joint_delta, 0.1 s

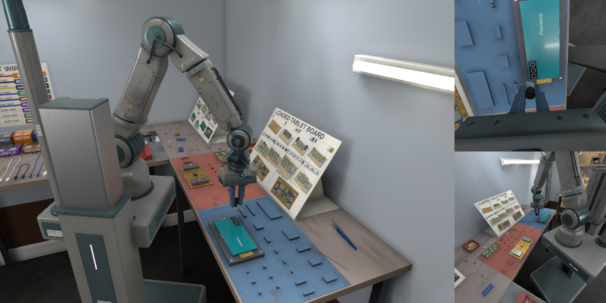R joints 92 21 -3 127 -1 35 -122, 19 -377 80, -2 5 -100, -45 89 5, 17. Torso joints 489. Base. Camera -817 -456 636, 90 12 -41, 12 -99 0

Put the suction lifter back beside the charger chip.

R431502513495503497578483 B500500500
